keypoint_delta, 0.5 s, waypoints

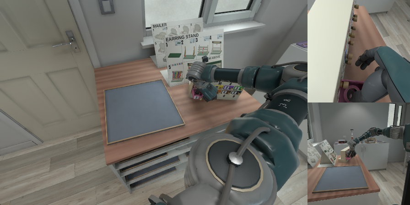R 276 534 541, -4 91 42, 92 19 -33, 55, tips 15 12 124, 23 82 125, 6 82 125, -10 40 66, -22 39 59. Base. Head -50 48. Camera 1420, 0 74 67, 100 0 0

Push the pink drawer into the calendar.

R486479489496498502505500499t500500500i500501500m500500500r500500500l500500500 B500500500
